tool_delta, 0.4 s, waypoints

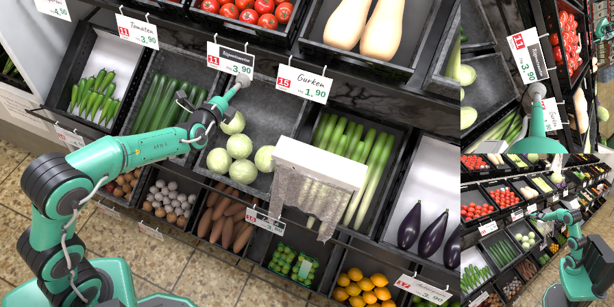R 19 743 763, 47 19 86, 27 -96 7, 40. Camera 2028, -2 82 57, 100 2 0

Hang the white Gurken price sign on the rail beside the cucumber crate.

R347528523497505466500
